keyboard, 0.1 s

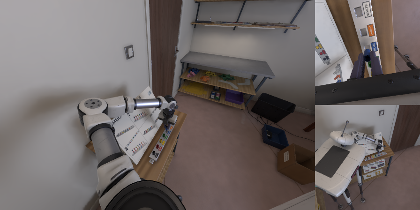R 65 605 452, 0 100 0, 88 0 -47, 15. Base. Camera 676, 0 66 75, 100 0 0

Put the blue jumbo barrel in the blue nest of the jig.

> f1 x14
